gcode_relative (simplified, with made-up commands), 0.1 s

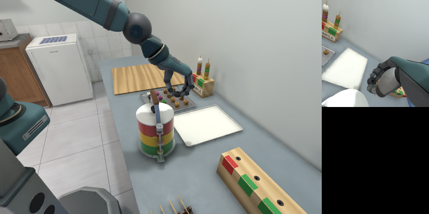R 172 -587 1091, 0 0 -100, 17 -99 0, 18, tips 15 30 124, 24 64 126, 6 62 125. Base. Camera -318 -594 1382, 80 11 -58, 12 -99 -2

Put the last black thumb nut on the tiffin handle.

G91 G1 X0.5 Y0.2 Z0.0 A0.0 B0.0 C0.0 S3.1
M100 (base) -4.3 0.0 -0.4
